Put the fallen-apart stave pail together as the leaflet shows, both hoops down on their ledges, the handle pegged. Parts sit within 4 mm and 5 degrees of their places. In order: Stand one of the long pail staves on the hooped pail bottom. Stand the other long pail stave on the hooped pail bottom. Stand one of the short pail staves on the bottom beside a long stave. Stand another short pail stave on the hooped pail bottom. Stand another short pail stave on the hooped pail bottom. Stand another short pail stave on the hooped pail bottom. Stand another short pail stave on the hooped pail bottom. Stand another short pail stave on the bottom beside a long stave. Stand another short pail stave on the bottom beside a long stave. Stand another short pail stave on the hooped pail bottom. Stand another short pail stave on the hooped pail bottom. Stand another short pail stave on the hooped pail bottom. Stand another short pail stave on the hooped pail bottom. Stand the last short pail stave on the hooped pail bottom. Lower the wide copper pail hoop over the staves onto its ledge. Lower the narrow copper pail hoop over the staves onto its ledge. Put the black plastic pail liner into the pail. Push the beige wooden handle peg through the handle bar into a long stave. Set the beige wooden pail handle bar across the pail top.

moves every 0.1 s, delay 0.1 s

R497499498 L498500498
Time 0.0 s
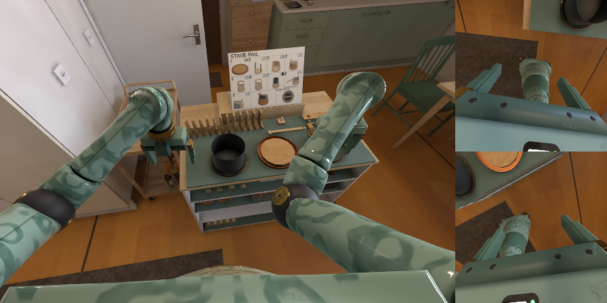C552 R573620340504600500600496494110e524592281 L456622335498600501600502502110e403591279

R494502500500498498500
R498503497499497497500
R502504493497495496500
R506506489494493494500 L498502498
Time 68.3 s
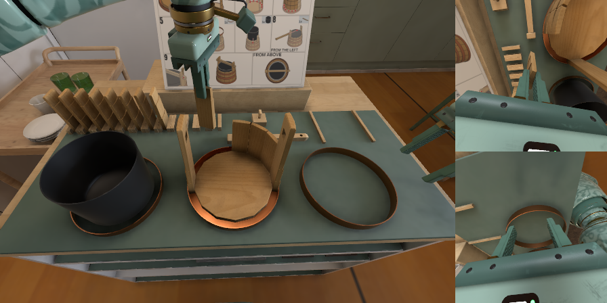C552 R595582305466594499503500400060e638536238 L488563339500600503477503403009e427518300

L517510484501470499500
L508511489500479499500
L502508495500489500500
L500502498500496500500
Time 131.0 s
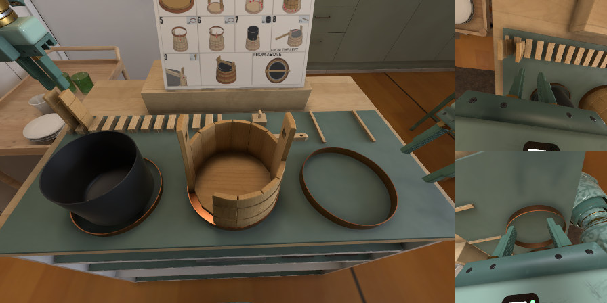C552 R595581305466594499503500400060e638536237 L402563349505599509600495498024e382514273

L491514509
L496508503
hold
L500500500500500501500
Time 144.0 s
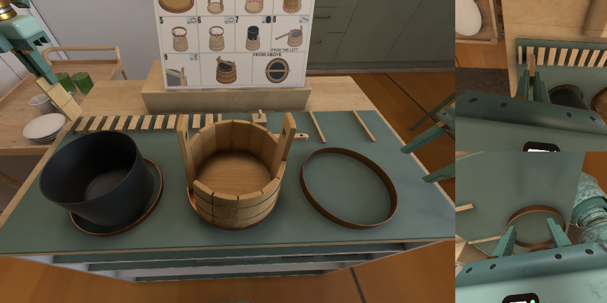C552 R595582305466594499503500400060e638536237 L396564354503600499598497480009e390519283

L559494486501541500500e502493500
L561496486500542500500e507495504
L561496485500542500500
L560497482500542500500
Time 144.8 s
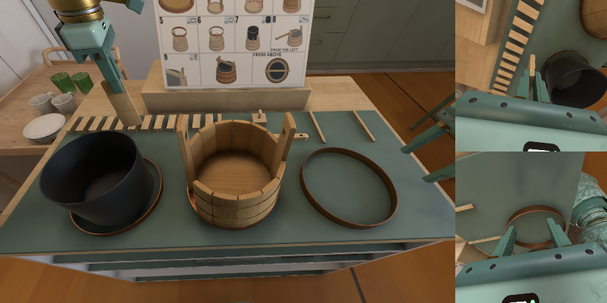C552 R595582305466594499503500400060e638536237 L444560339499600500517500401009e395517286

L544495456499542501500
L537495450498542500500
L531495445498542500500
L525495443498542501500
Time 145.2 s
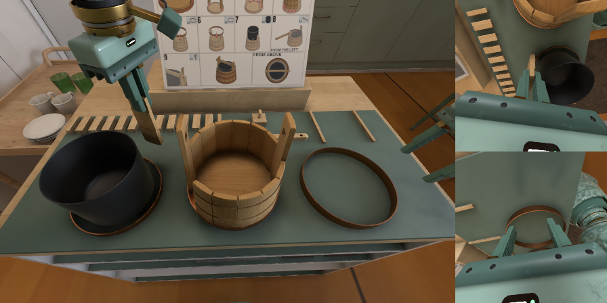C552 R595582305466594499503500400060e638536237 L460558323497600500464499407009e399516289

L522496441498541501500
L521500445498536501500
L520504451498529501500
L520513465498517500500
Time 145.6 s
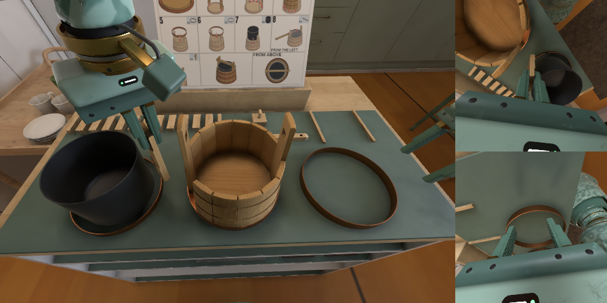C552 R595582305466594499503500400060e638536238 L471557297495600501416497446009e401514290

L519520479
L516524492499501500500
L512523500
L507514502
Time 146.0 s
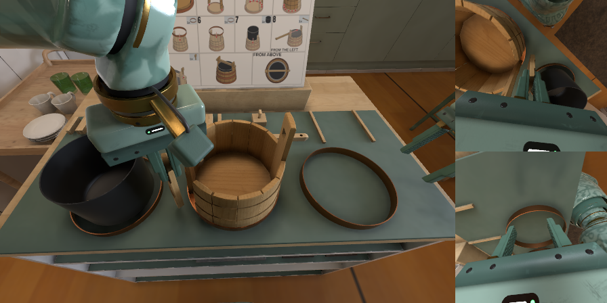C552 R595582305466594499503500400060e638536237 L478566290495600500411495455009e408517294

L502504500500500499500
L500500499
hold
L501500501
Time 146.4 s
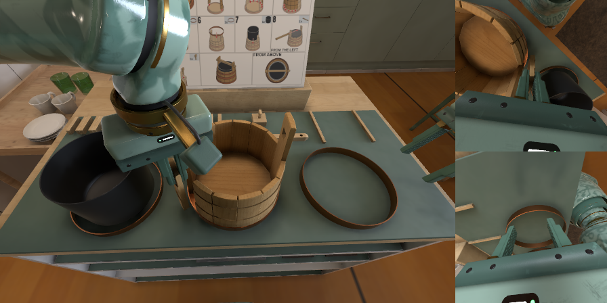C552 R595581305466594499503500400060e638536238 L479568290496600500411496455009e410520296

L507501504500499500500e507504504
L512503506e512508507
L512504506e511507506
L508504504e507505504
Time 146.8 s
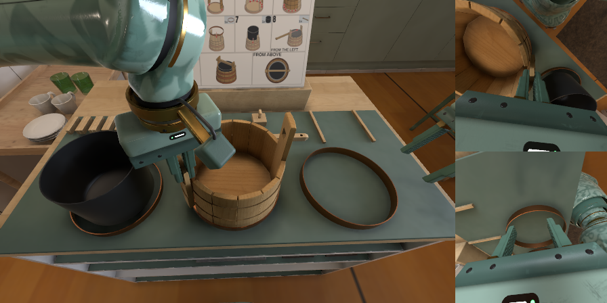C552 R595581305466594499503500400060e638536237 L482569292495600499411496454009e412522297

L503503501e503504502
L501504500e500503501
L500505500
L500507499
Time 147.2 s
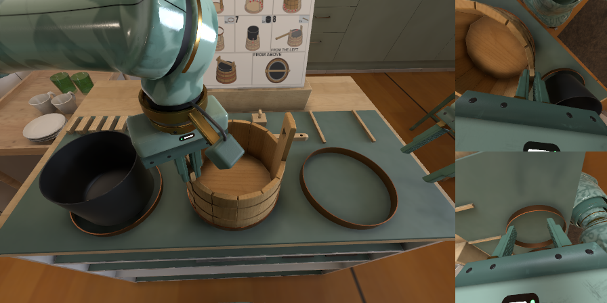C552 R595581305466594499503500400060e638536237 L484571293496600500411496454009e414524298

L500509499
L500510500
L500508499
L500505499
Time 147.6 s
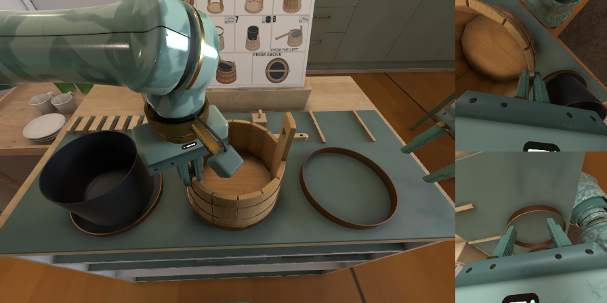C552 R595581305466594499503500400060e638536237 L484574293495600500411496454009e414526299

hold
hold
hold
L500500500500500499515
hold
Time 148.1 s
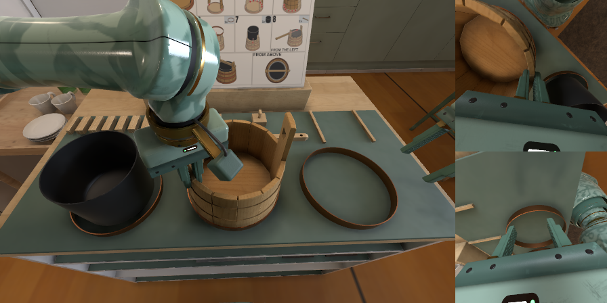C552 R595581305466594499503500400060e638536237 L484576293495600500411496454009e414527299

hold
hold
L500497499
L500492499
L500485499
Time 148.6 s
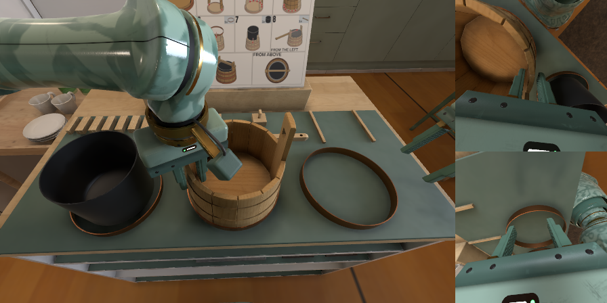C552 R595581305466594499503500400060e638536237 L484576293496600500411497454024e414527299

L500479500
L500477496
L501478488
L502484486
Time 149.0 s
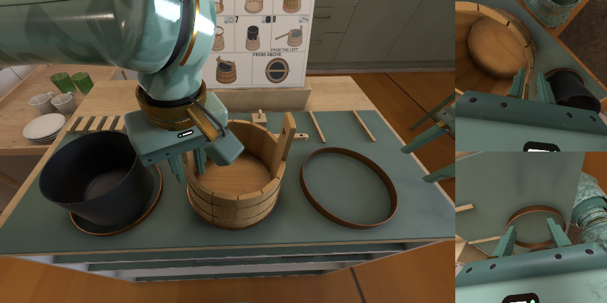C552 R595581305466594499503500400060e638536237 L484568292496600500411497454024e414521298

L501492492
hold
hold
hold
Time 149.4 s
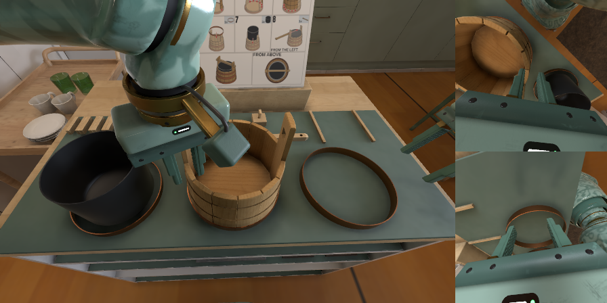C552 R595581305466594499503500400060e638536237 L484564289496600500411497454024e415517297

R500497499 L500498499
R500491499e500495499 L500492498e500484494
R500483499e500490499 L500483498e499470489
R500476498e499487499 L500476498501500500500e499463485
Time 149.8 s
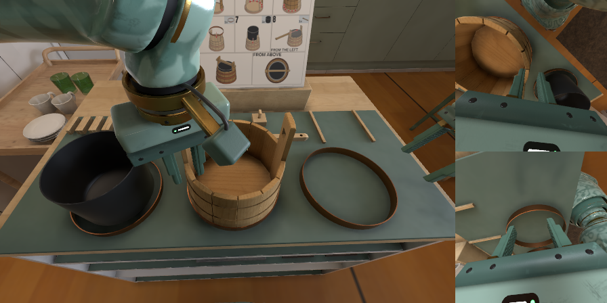C552 R595581305466594499503500400060e638537237 L484564289496600499411496454024e415515296

R500473498e499488501 L500473498e499463486
R500470500e498488502 L500469500e499463485
R499472500e498487502 L500471500e500468487
R499477500e498486501 L500477500e500474490
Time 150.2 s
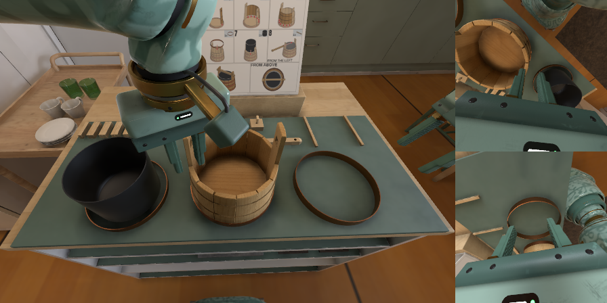C552 R595580310466594499503500400060e637541243 L484562294496600500411496454024e414510295

R500480500e498485500 L500480500e500477492
R500478500e498482500 L500478501e500475491
R500478500e498481500 L500478500e500475491
R500481500e498481500 L499482500e500478493
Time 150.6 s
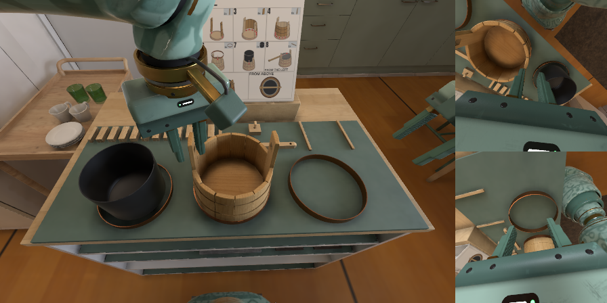C552 R594580315466594499503500400060e636545248 L484563299496600500411497454024e414508295

R500488500e499483499 L499489500499500500500e500484495
R499496501e500491498 L500495501
hold
R500500500
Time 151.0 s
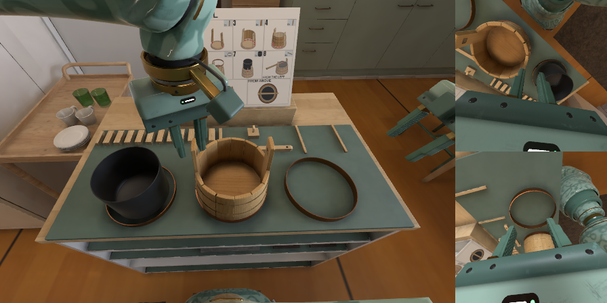C552 R594582318466594499503500400060e635545251 L484565302496600499411496454024e414509297

L500499499
hold
hold
B497494500
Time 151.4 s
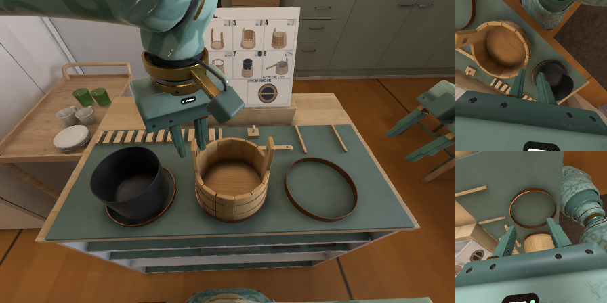C552 R594582318466594499503500400060e635545251 L484565302496600499411496454024e414509296

B492485501
B488476501
B485470501
B484467501
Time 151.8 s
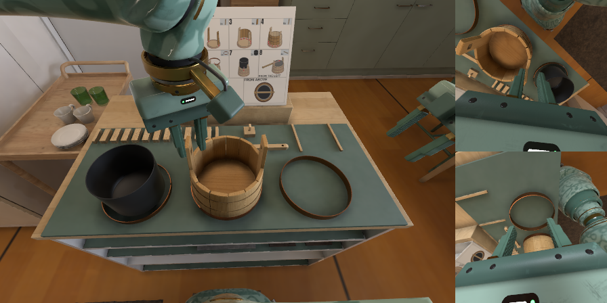C552 R594582318466594499503500400060e636545251 L484565302496600499411496454024e414509296

B485468501
B487472501
B490479501
B494488500
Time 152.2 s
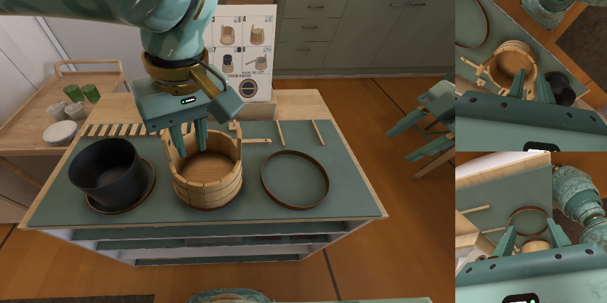C552 R594583318466594499503500400060e635545251 L484565302496600499411496454024e414509297

hold
hold
hold
hold
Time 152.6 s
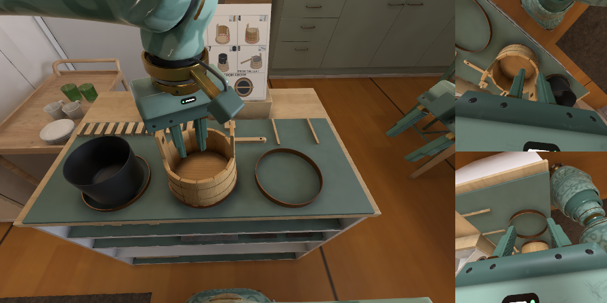C552 R594582318466594499503500400060e636545251 L484565302496600499411496454024e414509296

hold
hold
R499500500500500500540 L499499500500500500540
R495505504500500500540 L501494499500500500540
